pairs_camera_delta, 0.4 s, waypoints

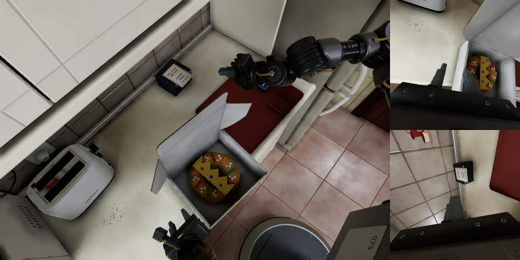R 95 -198 819, -69 -20 70, 48 60 64, 0. L -48 259 699, -26 -16 95, 71 -70 8, 40. Base. Camera 908, -8 -43 -90

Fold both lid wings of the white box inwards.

R: position x=+1 y=-1 z=+1 | L: position x=+46 y=-23 z=+28 rotation rx=-8.0 ry=-4.7 rz=+4.4 | base forward=+0 left=+0 turn_left=+0.0
